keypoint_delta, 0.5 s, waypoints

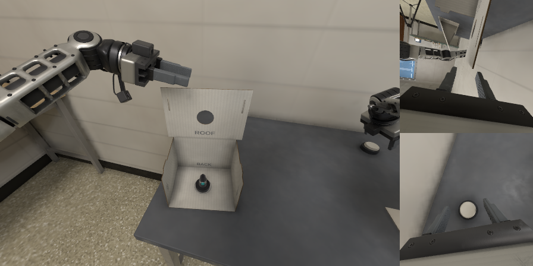R 668 404 451, 56 82 12, 20 0 -98, 76. L -34 139 369, 97 24 -6, 6 0 100, 44. Base. Head -17 40. Camera 466, 0 64 77, 100 0 0

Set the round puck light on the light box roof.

R498532503501501499501499499 L499518495499499481501501520 B500500500
